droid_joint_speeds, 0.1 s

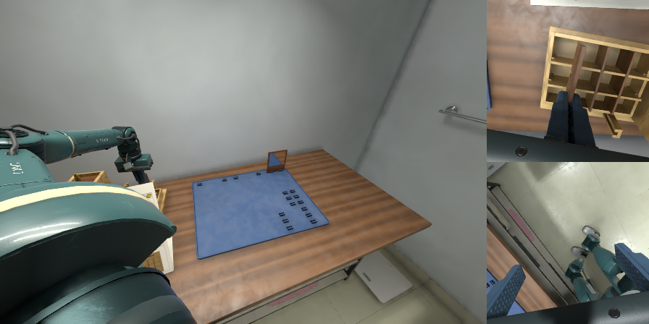R joints -19 130 36 113 -51 85 90, 370 -278 420, -1 -1 -100, -76 -65 1, 110. L joints 67 97 -91 64 -77 71 14, 252 719 155, 0 0 -100, -76 65 0, 3. Torso joints 456. Base. Head 40 34. Camera 97 57 622, 64 53 -56, 64 -77 0

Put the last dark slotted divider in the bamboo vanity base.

[0.01, -0.01, 0.00, 0.01, 0.00, 0.00, 0.00, 0.00, -0.11, -0.07, -0.18, -0.15, 0.23, -0.22, -0.04, 1.00, 0.000, 0.000, 0.000, 0.00, 0.00, 0.00]
